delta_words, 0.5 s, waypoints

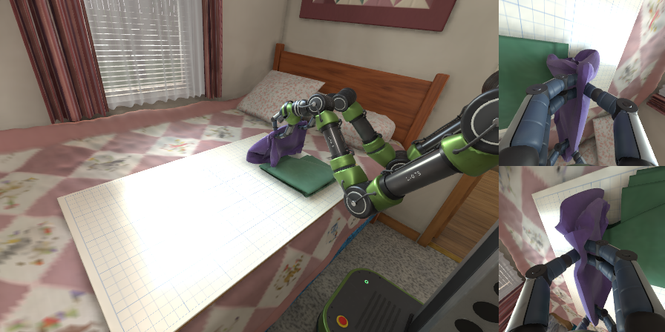R 280 407 1053, -33 89 33, 55 46 -69, 0, tips 0 -7 141, 12 8 144, -12 8 144. L 152 405 933, -32 89 33, -67 -46 59, 0, tips 0 6 141, 12 -9 145, -12 -9 144. Base. Camera 614, 5 53 85, 100 -9 0

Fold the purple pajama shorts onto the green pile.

R right 21 down 8 near 22 tipnear 1 tipright 1t500522486i500481491m500480490 L right 21 down 8 near 22 tipnear 1 tipright 1 open 1t500479487i500520490m500519490 B500500500
